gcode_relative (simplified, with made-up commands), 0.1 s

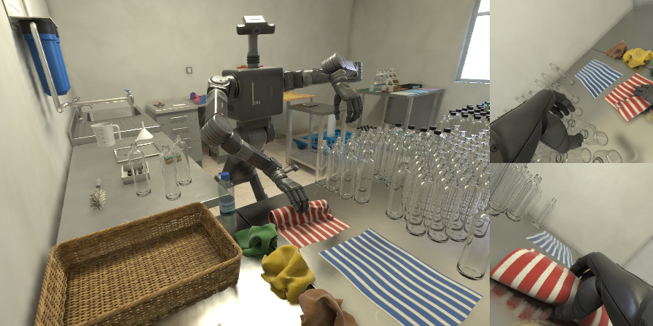R 519 -177 46, 53 -9 -84, 83 -13 54, 56, tips 16 -1 124, 21 70 125, 4 70 125, -13 67 121, -28 88 110. L 503 54 363, 0 0 -100, -98 22 0, 45, tips 15 -17 124, 21 -77 125, 4 -77 125, -13 -77 121, -28 -79 110. Base. Camera 1122 -833 604, -77 51 -38, 57 82 -4

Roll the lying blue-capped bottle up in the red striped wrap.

T1 G91 G1 X0.0 Y0.0 Z0.0 A0.0 B0.0 C0.0 S41.6
